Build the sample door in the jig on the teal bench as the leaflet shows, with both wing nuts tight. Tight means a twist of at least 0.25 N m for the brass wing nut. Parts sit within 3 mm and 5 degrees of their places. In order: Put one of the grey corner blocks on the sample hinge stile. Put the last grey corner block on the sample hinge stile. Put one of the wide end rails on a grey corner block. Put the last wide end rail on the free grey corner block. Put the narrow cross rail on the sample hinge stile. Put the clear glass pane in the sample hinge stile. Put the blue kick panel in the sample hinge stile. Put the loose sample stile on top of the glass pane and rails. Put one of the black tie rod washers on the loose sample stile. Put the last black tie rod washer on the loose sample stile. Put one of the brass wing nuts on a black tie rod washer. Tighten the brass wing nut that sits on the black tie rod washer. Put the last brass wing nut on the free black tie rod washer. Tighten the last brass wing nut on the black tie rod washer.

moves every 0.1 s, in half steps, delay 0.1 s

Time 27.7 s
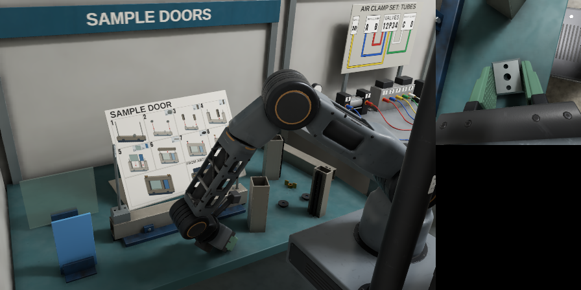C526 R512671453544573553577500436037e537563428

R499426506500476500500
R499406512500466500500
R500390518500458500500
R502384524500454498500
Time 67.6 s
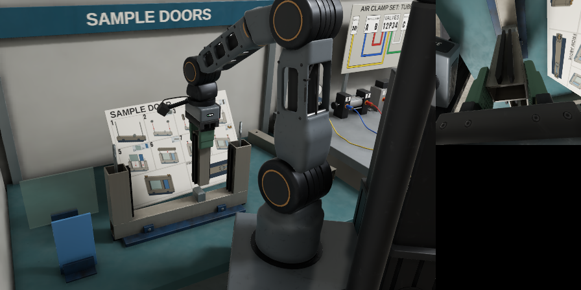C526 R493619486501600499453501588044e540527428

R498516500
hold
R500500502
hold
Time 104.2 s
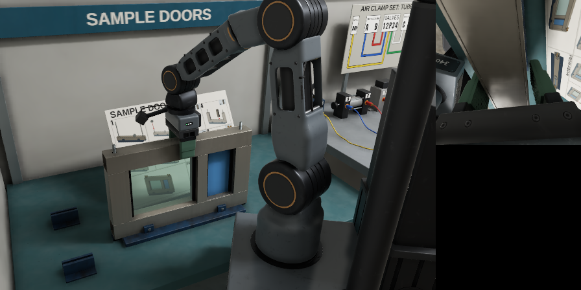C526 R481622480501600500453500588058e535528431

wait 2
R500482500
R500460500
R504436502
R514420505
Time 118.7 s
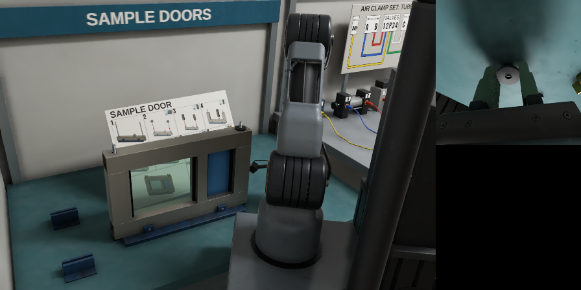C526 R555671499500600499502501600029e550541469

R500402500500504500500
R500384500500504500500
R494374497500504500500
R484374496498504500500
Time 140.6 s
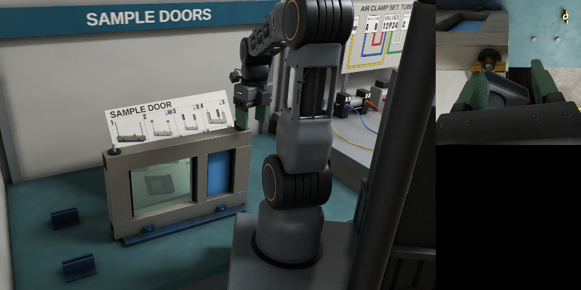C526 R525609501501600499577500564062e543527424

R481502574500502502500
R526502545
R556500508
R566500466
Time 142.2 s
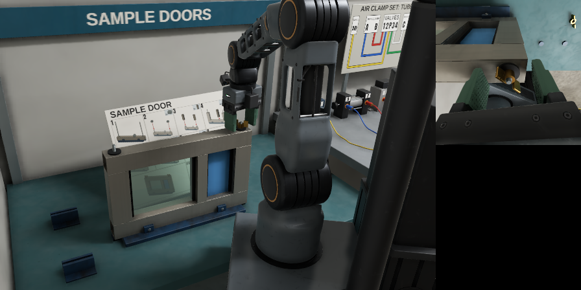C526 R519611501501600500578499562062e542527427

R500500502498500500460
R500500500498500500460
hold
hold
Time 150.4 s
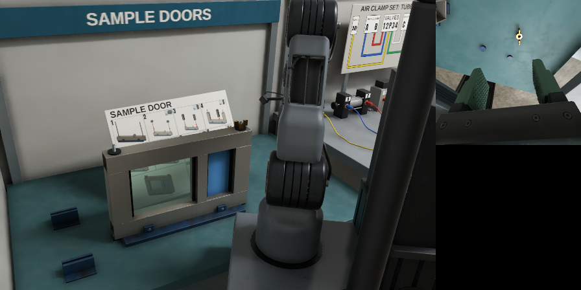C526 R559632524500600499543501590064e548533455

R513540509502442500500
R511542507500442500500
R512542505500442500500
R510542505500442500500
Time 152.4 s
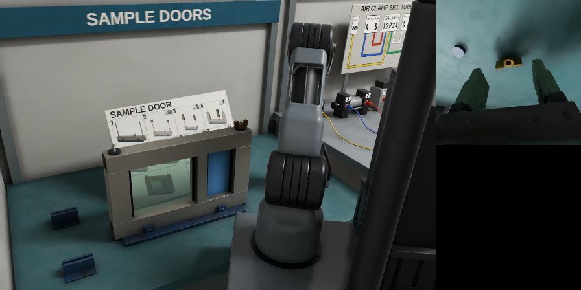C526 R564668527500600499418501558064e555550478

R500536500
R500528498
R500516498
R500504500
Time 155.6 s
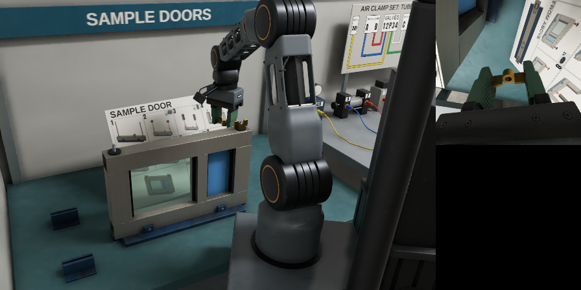C526 R505618520502600499417502555041e534532449

R391464447
R395464439
R400464430
R407464420500498502500
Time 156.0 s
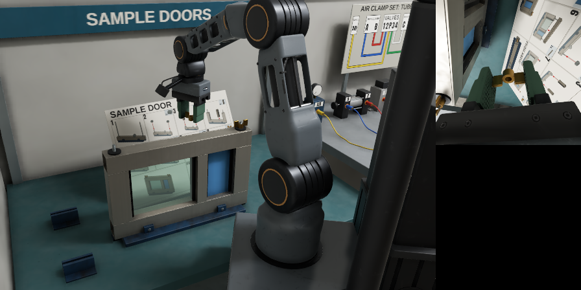C526 R479609506501600500416501555041e528531443

R412464415
R419466410
R423468404
R425470400498498500500
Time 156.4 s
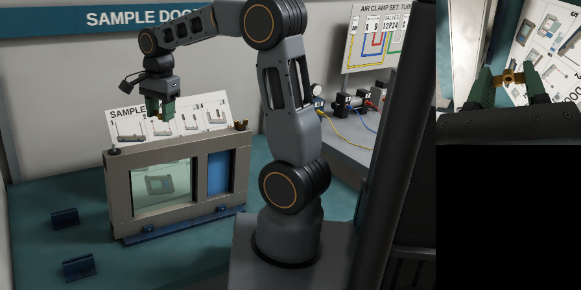C526 R464602489501600501416501554041e527530438

R427476402
R429486409
R436498415
R450514433
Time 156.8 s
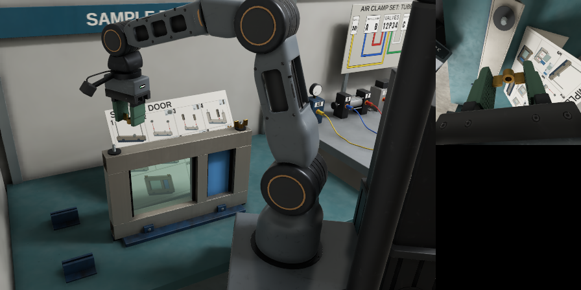C526 R448597468501600500415501553041e524530433

R465530452
R478534474
R493532491
R498518500
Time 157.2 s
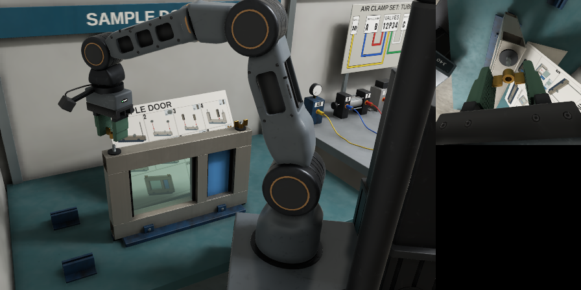C526 R442603460501600500415501553041e519531432

R500506500
R500500500
hold
hold
hold
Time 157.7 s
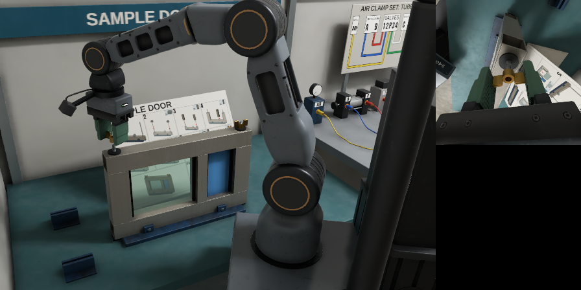C526 R442605460501600500415501553041e519531432

R500502500
R500506500
R500508500
R500510500
R500512500
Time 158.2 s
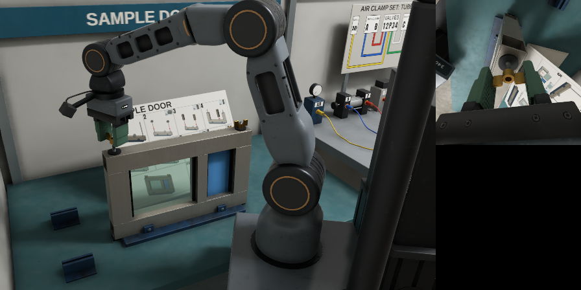C526 R442606460501600500415501553041e519531432

R500512500
R500510500
R500510500
R500512500
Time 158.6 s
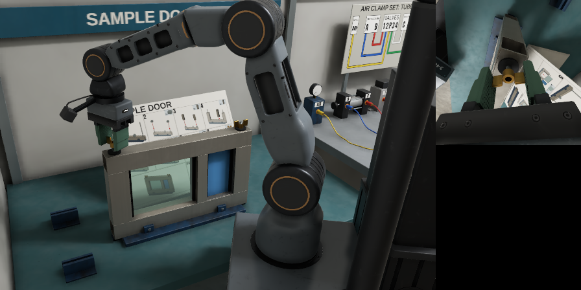C526 R442608460501600500415501553041e518532433

R500510500
hold
hold
R498502500500544500500
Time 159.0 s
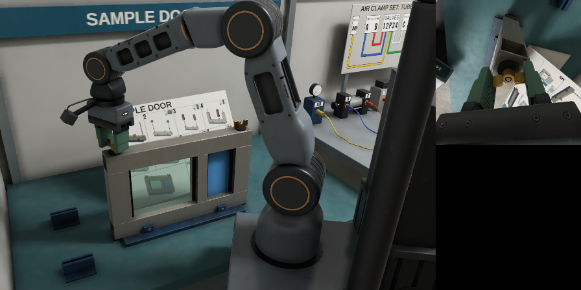C526 R442610460501600500415501553041e517532433

R498502500500590500500
R500502500500606500500
R500502500500602500500
R500502500500564500500
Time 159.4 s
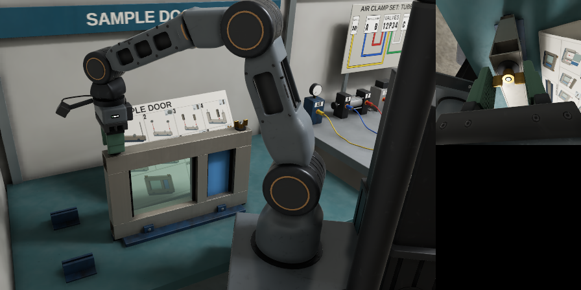C526 R442610460501600500463501593041e517532433

R500502500500524500500
hold
hold
R500502500500500500521
hold
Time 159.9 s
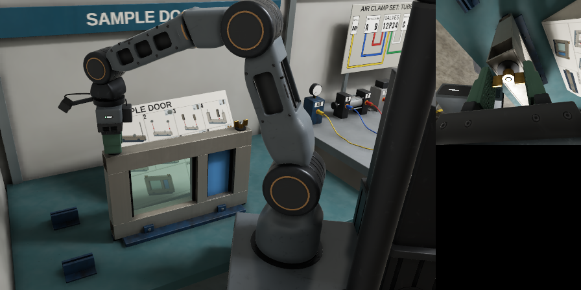C526 R442610460501600500481500598041e517532433

hold
hold
hold
hold
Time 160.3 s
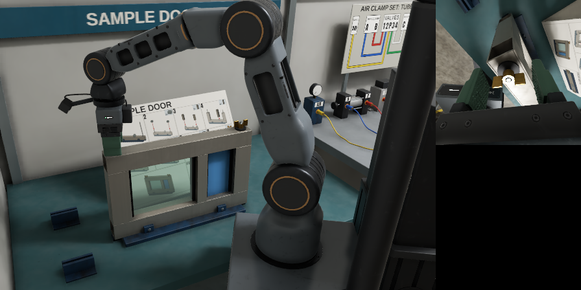C526 R442610460501600500481500598062e517532433

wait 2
R466492503500498500500
R437486512500496500500
R448492541500496500500
R481498568500496500500
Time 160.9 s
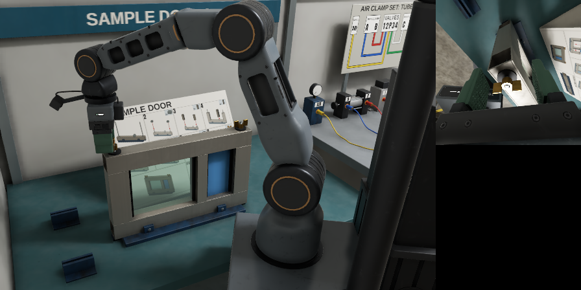C526 R435609461501600500480500598062e512534434

R528498567
R564500545502496500500
R579498512502496502500
R572500485500496500500
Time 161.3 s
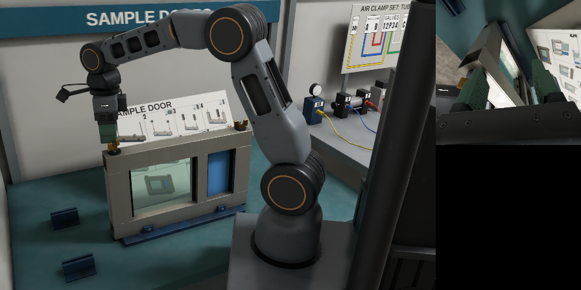C526 R441608473501600500477500597062e516533437

R528502459500496498500
R483500444500496498500
R442500452500496500500
R416500474500496500500
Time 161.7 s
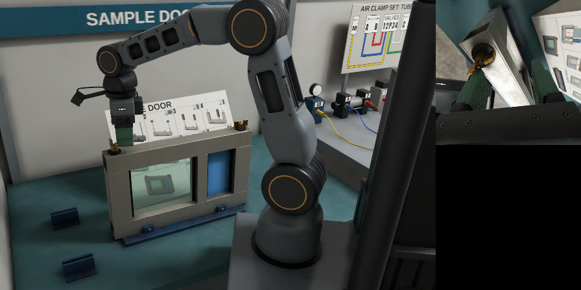C526 R446608467501600500475500597061e519531434

R423502506498496500500
R454502536498496502500
R503500551500496502500
R545500551
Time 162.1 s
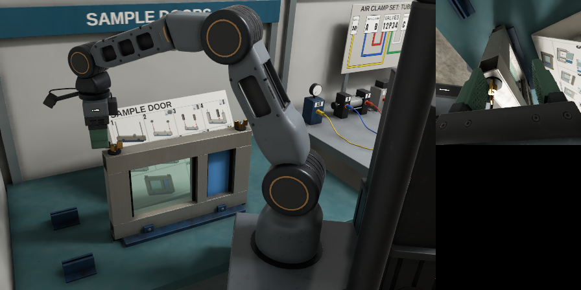C526 R432609467501600500471501596063e508537437

R575500532500496500500
R582500504
R549500471502496500500
R505500448502496500500
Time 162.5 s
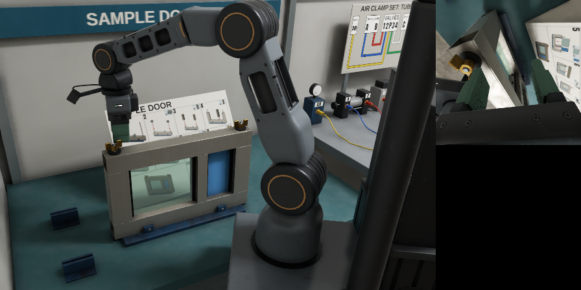C526 R445609473501600500469501595062e517533437

R461500446500494498500
R428500457
R417502488498496500500
R438502520498496500500
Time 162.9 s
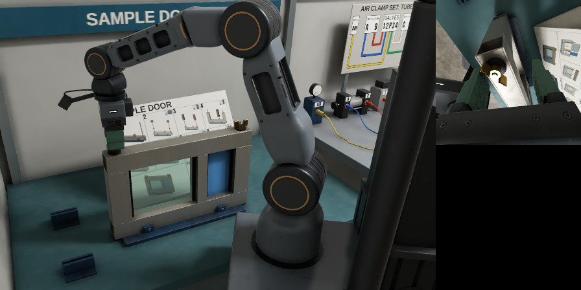C526 R439609463501600501466499594062e515533434

R483500547
R525500557500496502500
R562500546
R582500524502496500500
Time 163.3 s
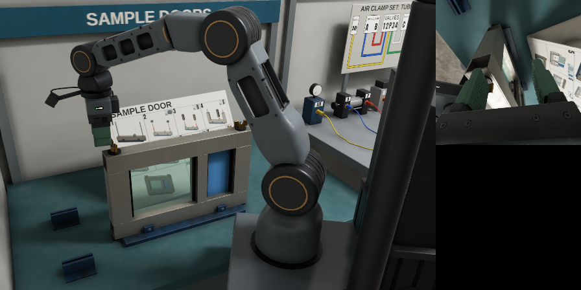C526 R435609472501600499463501593062e512535438

R566500486502496500500
R528500457500496500500
R481502444500494498500
R443500446
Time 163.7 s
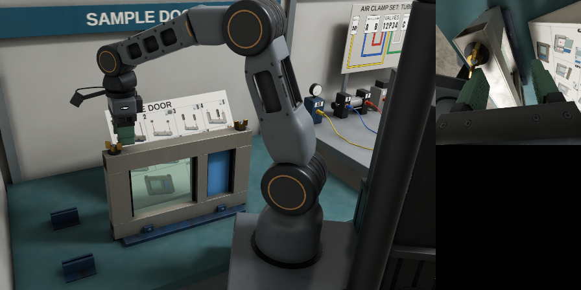C526 R446609468500600500461500592061e518532434

R421502468498496500500
R424502500498496500500
R462500536
R503500555500496502500
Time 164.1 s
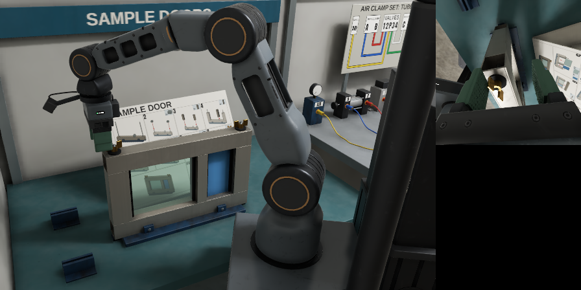C526 R431609464502600500458501591063e508537437

R545500555
R574500542502496502500
R573500509502496500500
R547500473500496500500
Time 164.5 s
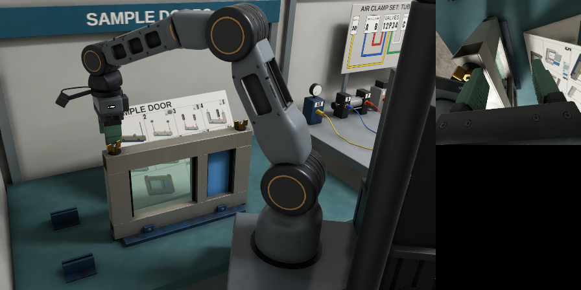C526 R440609473501600500456500590062e513534438

R497504449500496498500
R464506442500496498500
R467510446
R498512460
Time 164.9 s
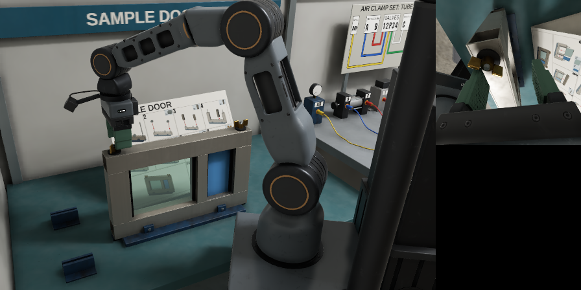C526 R442610465501600501453500588062e516533435

R516504481
hold
R498502498
hold
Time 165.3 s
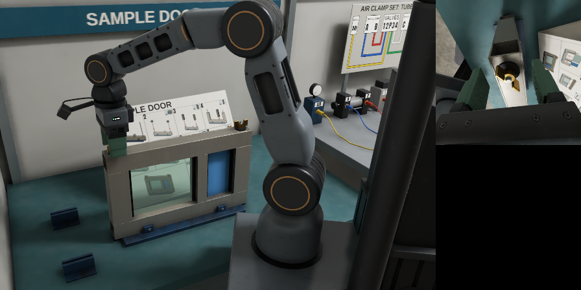C526 R442611460501600501453500588062e517532433

R500500500500500500460
R500500500500500500460
R500500500500500500460
hold
hold
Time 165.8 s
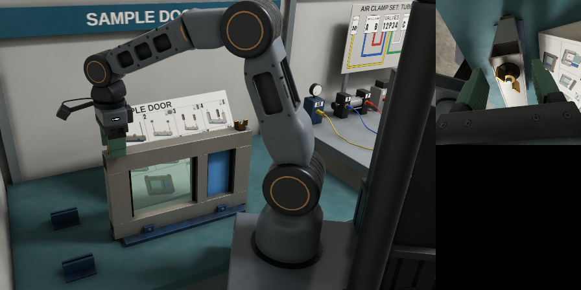C526 R442611460501600501453500588062e517532433

R500500502500500500460
R500500502500500500460
R500500500500500500465
hold
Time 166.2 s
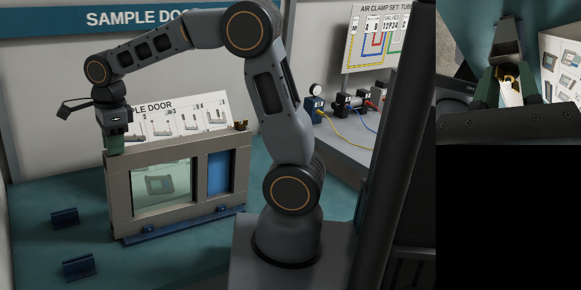C526 R442611460501600501453500588026e517532433

hold
hold
hold
R500498500500506500500
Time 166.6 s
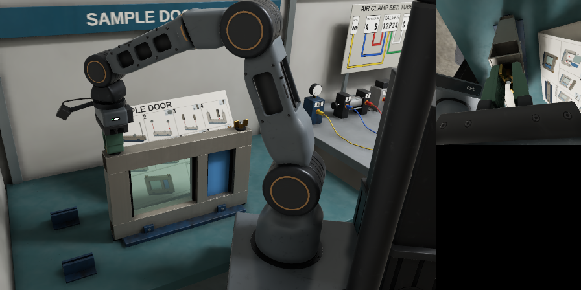C526 R442611460501600501453500588014e517532433

R500498500500542500500
R500498500500580500500
R500498500500598500500
R500498500500600500500
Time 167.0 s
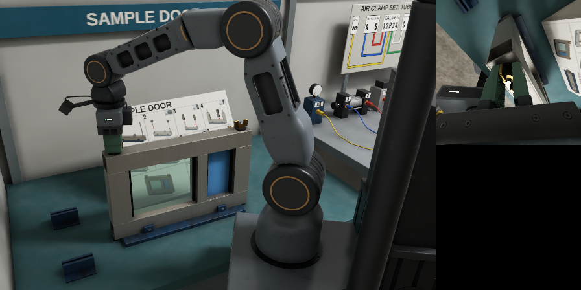C526 R442611460501600500491500600014e517532433

R500498500500602500500
R500498500500600500500
R500498500500600500500
R500498500500600500500
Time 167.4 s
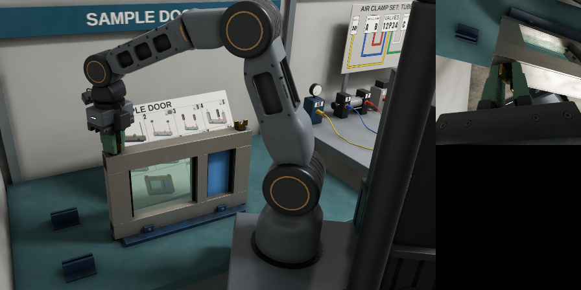C526 R442611460501600500563499578014e517532433

R500498500500586502500
R500498500500570502500
R500498500500552500500
R500498500500536500500
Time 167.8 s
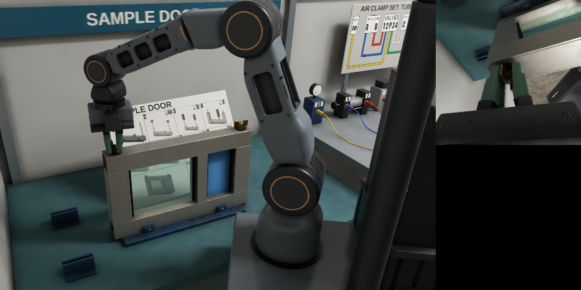C526 R442611460501600500595499530014e517532433

R500498500500518500500
R500498500500508500500
hold
hold
